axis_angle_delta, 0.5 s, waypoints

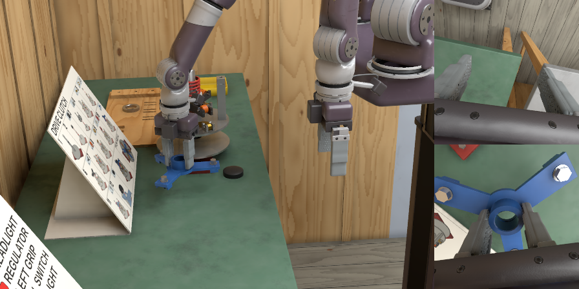R 513 -35 85, -2 0 -100, -87 50 1, 44. L 230 330 250, 0 0 -100, 0 100 0, 94. Base. Camera 537 1544 856, -7 -90 -42, -100 9 -3

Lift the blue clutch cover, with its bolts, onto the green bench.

right position: -0.1 -0.3 -5.8; rotation: 0.22 -0.91 0.34 0.5; gripper: 3.4
left position: -0.1 0.0 0.0
